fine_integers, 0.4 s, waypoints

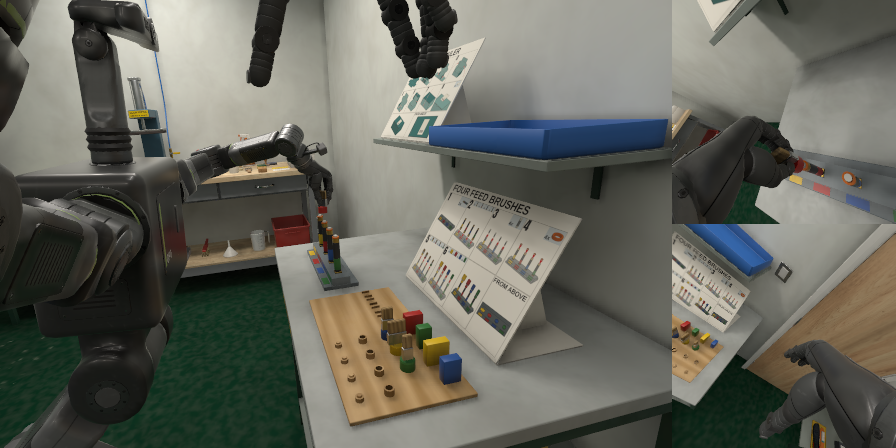R 324 -422 498, 1 0 -100, 100 -1 1, 96, tips 15 -12 123, 21 106 124, 4 106 125, -13 107 122, -28 104 102. L 442 418 210, 0 -1 -100, -77 -64 1, 6, tips 15 -36 124, 23 -58 126, 6 -57 125, -10 -43 56, -22 -42 51. Base. Camera 255 -701 462, 19 94 -28, 97 -22 -7
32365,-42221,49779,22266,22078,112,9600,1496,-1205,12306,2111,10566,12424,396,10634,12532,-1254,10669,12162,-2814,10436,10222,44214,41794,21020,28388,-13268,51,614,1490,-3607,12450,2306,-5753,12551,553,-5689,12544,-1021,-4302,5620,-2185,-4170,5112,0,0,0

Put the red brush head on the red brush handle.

32379,-42253,49769,22277,22089,112,9600,1492,-1200,12307,2113,10562,12425,393,10631,12533,-1256,10666,12164,-2816,10434,10224,44265,42058,21050,28509,-13125,-50,0,1692,-5114,11947,2191,-5037,12292,530,-4929,12190,-1055,-4251,5592,-2143,-4169,5102,1,-2,-2
